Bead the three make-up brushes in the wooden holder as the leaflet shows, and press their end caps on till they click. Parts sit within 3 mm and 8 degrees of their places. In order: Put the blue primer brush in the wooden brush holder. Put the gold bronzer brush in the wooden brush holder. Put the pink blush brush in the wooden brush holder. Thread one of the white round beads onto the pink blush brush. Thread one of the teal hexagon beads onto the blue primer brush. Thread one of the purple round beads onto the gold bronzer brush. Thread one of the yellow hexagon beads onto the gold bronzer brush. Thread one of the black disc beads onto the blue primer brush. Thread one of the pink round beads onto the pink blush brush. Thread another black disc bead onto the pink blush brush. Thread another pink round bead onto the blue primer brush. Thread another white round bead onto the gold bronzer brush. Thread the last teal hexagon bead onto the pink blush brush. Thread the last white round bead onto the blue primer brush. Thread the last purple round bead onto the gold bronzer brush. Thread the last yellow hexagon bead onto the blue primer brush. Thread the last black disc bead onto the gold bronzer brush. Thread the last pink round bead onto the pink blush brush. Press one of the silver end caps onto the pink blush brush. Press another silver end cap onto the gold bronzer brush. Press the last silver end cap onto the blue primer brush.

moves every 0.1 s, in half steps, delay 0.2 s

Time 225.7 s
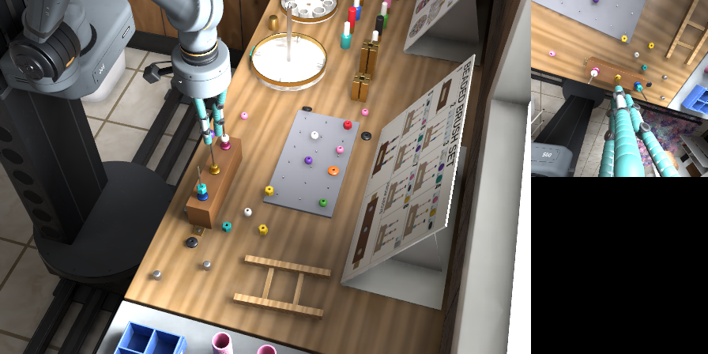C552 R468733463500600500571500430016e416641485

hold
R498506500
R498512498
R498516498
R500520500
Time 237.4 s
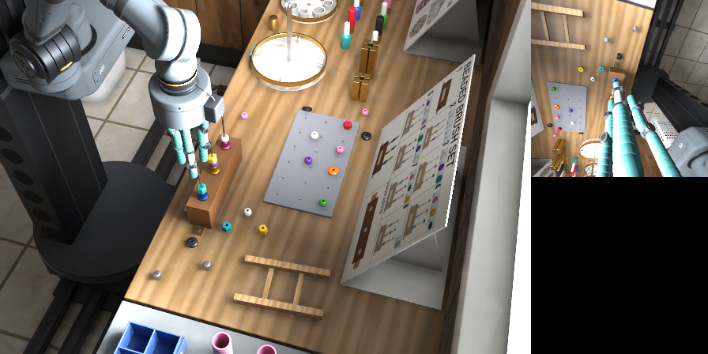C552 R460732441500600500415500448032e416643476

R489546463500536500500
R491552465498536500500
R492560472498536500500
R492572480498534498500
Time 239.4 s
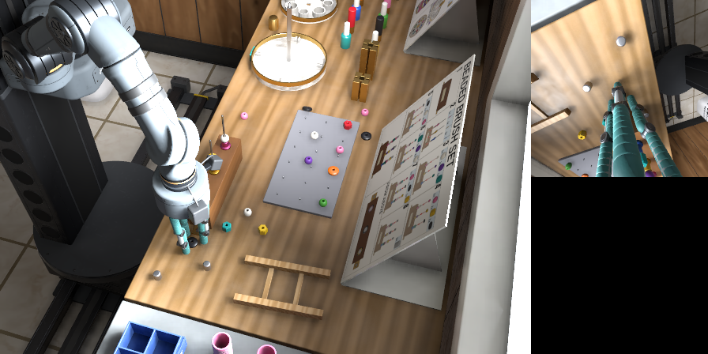C552 R456775429500600500400500494032e426660459

R500500500500500500487
hold
hold
hold
hold
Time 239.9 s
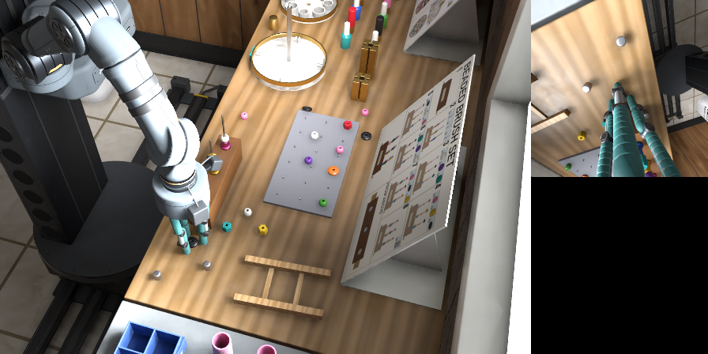C552 R456775429500600500400500494024e426660459

hold
R500490500
R500474500
R502450502
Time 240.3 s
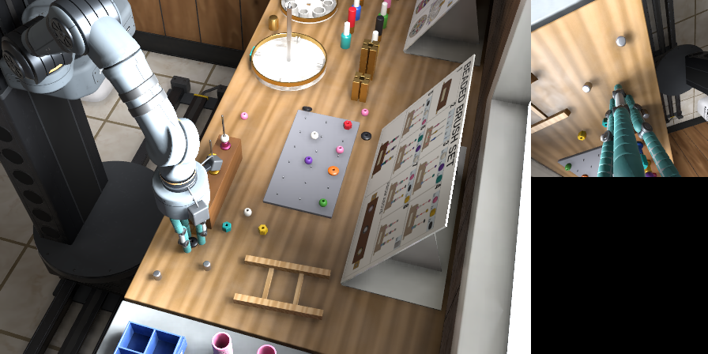C552 R456775429500600500400500494022e426660459

R502424509
R505408515
R507402524
R512402531
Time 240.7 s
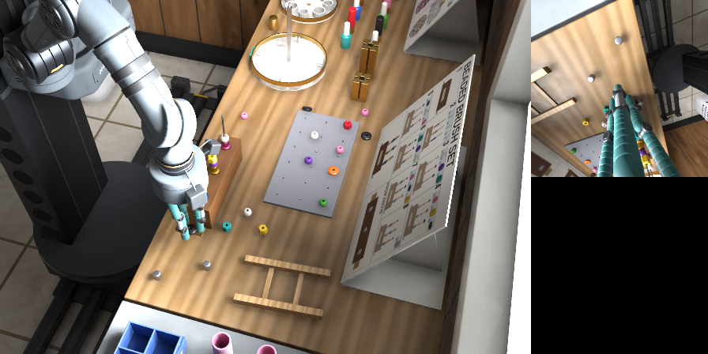C552 R457759431501600499400501494022e421652465

R513402535
R514408540
R517416544
R515438544
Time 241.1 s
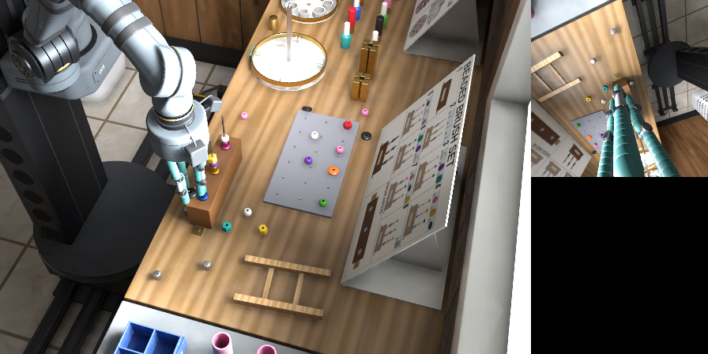C552 R459738438501600499400501494022e417643474

R515470538
R511500527
R505520513502500500500
R501522504
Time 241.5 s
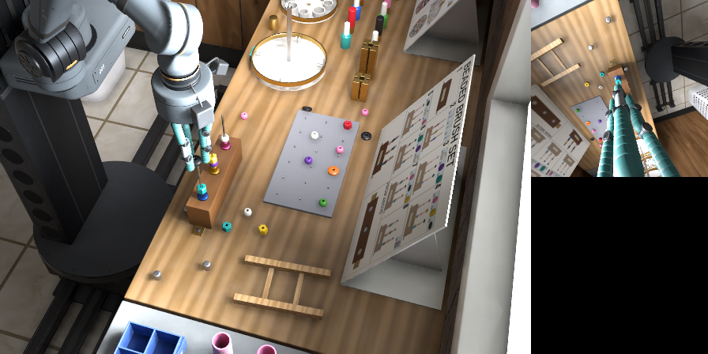C552 R462731446500600499400500494022e416641480

R500512502
hold
hold
hold
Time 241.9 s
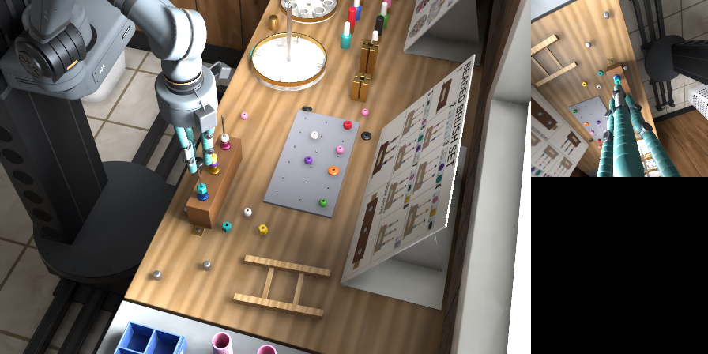C552 R462733447500600500400500494022e417641479

hold
R500500498
hold
R500500498
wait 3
R498508500
R498514502
R500520502
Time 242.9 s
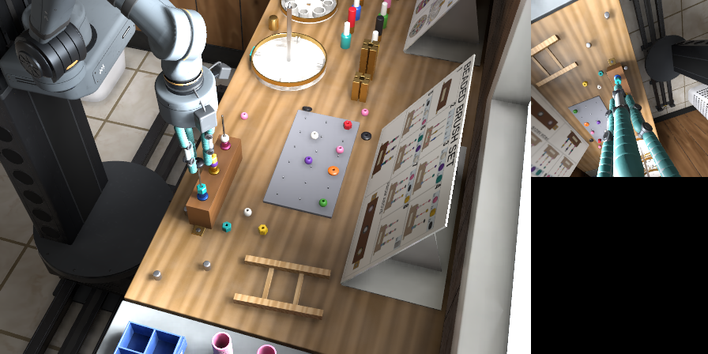C552 R462733447500600500400500494022e417641479

R500526500
R500540500
R500554500
R500556500e510516484
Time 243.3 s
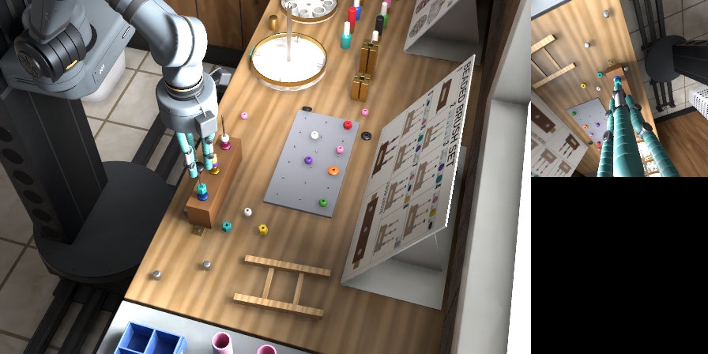C552 R462739447500600500400500494022e419643478

R500546500
R498528500
R500512500500500500510
R500502500500500500508
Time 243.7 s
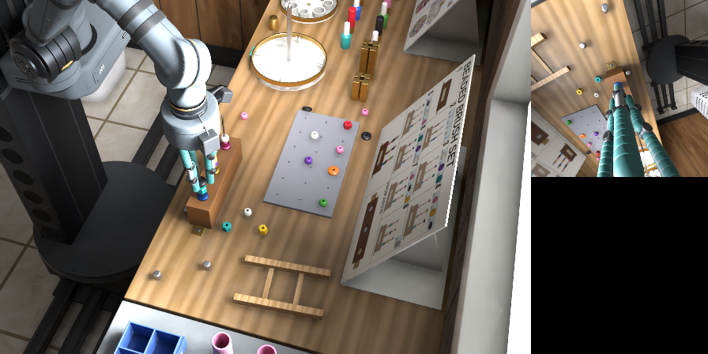C552 R462750447500600500400500494022e421645475

hold
hold
hold
hold
